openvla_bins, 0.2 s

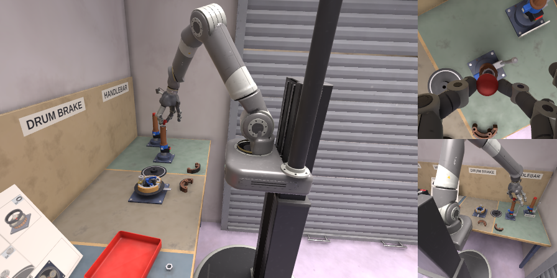R -251 -108 1256, -32 79 53, 55 -30 78, 26, tips 0 -26 176, 30 94 177, 0 23 178, -30 95 176. Base. Camera 636, 4 -93 -38

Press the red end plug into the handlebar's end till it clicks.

123 131 135 128 128 128 19 128 128 128 128 128 128 128 128 128 128 128 128 128 128 128
